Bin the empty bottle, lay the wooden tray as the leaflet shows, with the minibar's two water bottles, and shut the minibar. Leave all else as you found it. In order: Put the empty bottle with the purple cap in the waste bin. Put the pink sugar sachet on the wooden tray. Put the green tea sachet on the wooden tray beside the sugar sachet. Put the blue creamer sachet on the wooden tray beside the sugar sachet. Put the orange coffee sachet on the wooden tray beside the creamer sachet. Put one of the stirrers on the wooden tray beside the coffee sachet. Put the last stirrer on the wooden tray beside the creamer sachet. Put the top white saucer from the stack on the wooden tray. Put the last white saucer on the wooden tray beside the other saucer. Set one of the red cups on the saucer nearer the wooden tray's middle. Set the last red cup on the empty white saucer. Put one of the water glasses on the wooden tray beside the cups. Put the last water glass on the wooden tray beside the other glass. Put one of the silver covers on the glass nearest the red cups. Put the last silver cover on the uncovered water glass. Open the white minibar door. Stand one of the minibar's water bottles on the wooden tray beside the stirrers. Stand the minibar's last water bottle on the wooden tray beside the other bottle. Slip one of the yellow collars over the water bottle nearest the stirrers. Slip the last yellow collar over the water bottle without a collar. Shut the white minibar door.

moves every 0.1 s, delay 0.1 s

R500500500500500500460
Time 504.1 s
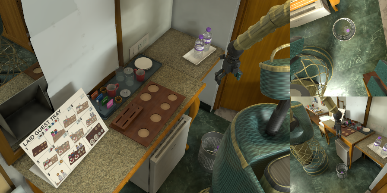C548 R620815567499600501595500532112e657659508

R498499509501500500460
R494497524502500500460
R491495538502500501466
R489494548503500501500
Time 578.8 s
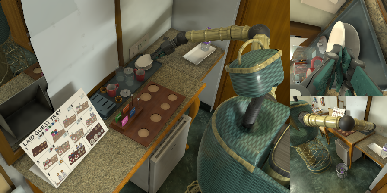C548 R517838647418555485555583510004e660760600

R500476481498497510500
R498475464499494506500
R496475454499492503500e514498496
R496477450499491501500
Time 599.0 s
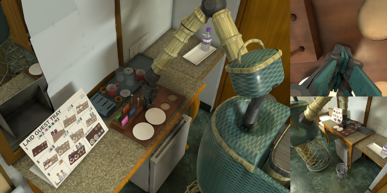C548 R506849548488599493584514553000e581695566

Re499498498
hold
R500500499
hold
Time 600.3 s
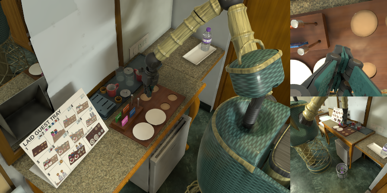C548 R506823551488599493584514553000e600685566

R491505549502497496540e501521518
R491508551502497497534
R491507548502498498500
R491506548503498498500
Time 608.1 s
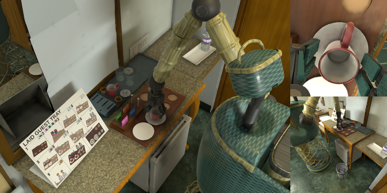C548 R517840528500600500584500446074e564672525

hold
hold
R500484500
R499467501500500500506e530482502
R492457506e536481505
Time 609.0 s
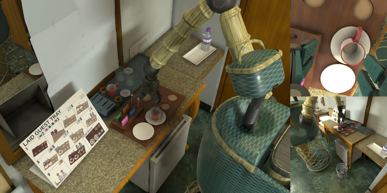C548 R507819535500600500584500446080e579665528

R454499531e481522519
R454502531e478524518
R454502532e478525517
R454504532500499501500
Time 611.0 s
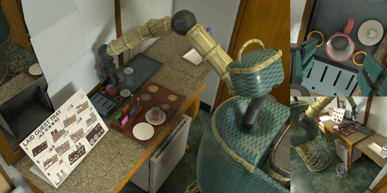C548 R449829575500600500586500449075e547707548

R503527505e496514507
R501523502
R501520500
R500516500
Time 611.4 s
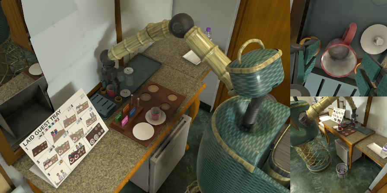C548 R450841577500600500586500449074e545713551

R500510500
hold
hold
R500499499500500500477
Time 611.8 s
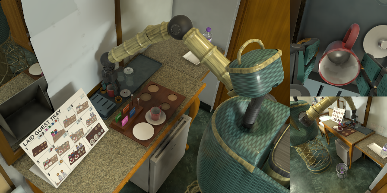C548 R450844577500600500586500449074e544716551

hold
hold
hold
R500499500
R500499500500500500493
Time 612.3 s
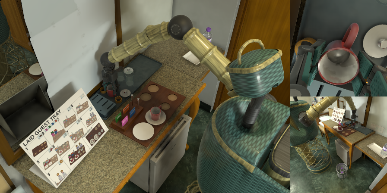C548 R450844577500600500586500449056e544716551

R500499500500500500504
hold
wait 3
R502484497
R505468492e512476495
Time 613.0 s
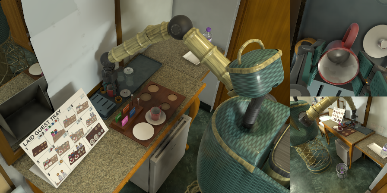C548 R450844577500600500586500449056e544716551

R512459481500499500500e518465491
R519460471500498500500e520459487
R522461466e522457484
R523462465500499499500e522459483
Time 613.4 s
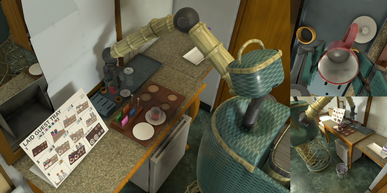C548 R455829570499600500587501450056e551701547

R523463464500498499500e523462482
R524465463
R526472460499498499500
R527479457499498499500
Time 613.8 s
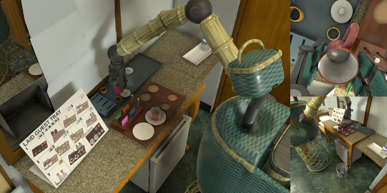C548 R466813554499600501588501452056e561683539

R529489455499498499500e517475480
R530498454500498499500e514479481
R530509455500498499500e507484481
R529518456499498500500e501489481
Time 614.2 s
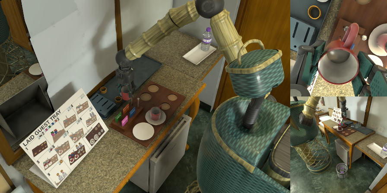C548 R478807535500600501589501455056e569671529

R526526459499498500500e493495481
R524533463500498499500e486500482
R523535465
R521534467499499500500
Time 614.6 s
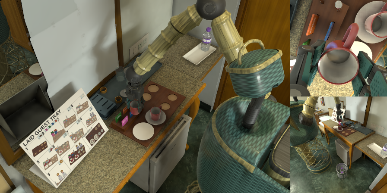C548 R490819517500600501591501457056e566668520

R518528473499498500500
R513519481
R507509490
R502502497
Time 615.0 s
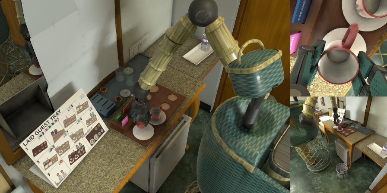C548 R498831505500600500591500459056e559670512

hold
hold
hold
R502508497
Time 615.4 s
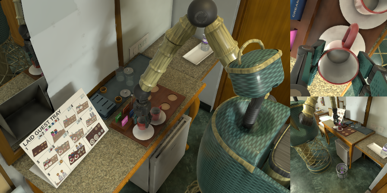C548 R499832504500600500591500459056e558670512

R504516495
R503517495
R501512497
R501509498e493506499
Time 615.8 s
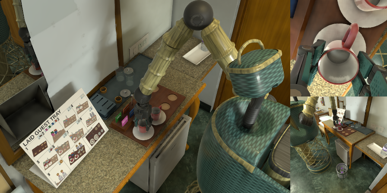C548 R500837503500600500591500459056e554673510

R501507499500500500518e495505501
R500504500e497503500
R500501500e499500499
Re500500499
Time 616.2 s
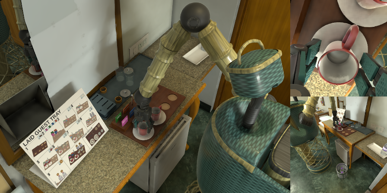C548 R500841502500600500591500459075e551675510

hold
hold
hold
R500484500
R499468503500499500506e525482506
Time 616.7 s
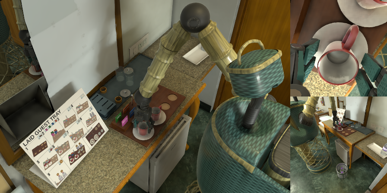C548 R500841502500600500591500459074e551675509

R497464516500496500500e530484520
R493470532500492500500e530492534
R490477544500489500500e528500542
R489481549500487500500
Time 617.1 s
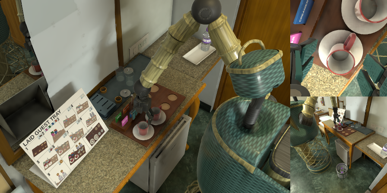C548 R498827509500600500594500465080e564669517

R489484550500486500500
R488488551500486500500
R488493552500487500500e516517540
R488497553500487500500e513521539
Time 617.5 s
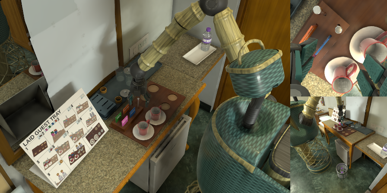C548 R493819532500600500599500486080e574673537

R488499553501486500500e511522536
R488500552501486500500e509523534
R488502552501486500500e507525532
R488503553501486500500
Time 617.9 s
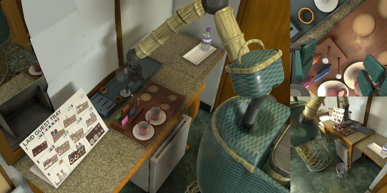C548 R488818555500600499600500507080e579683554

R488504553500486501500
R487504552500486501500
R488505551501486500500e501529523
R488505549501487500500e500529521
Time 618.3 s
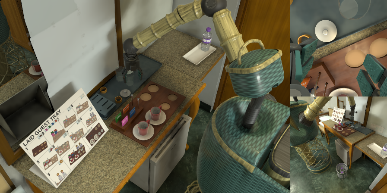C548 R483820579500600499596500528080e581695567

R490504539501490501500e499523515
R493502527501493501500
R497501513501496500500
R498500503
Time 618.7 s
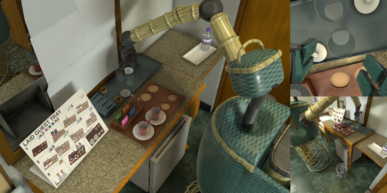C548 R479822597500600500590500543080e581706574

hold
hold
R499511502500500501494
R497523505
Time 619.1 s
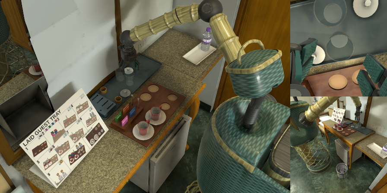C548 R478822598500600500590500544080e580706574

R498528505
R499525503
R500520500e495512505
R500516499e496510504
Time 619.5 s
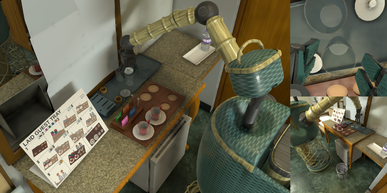C548 R477833600500600500590500544074e577712576

R500510500e497506502
hold
R500499499
R500499499500500500477
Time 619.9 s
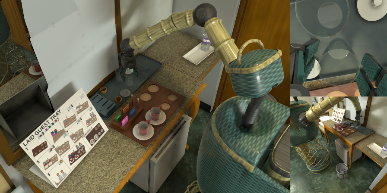C548 R477838600500600500590500544074e576715577

hold
hold
hold
hold
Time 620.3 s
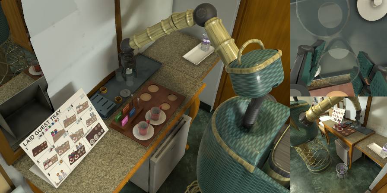C548 R477837600500600500590500544057e576715577

R500499499500500500493
hold
hold
R504485496500501500504
R511473490500504500500
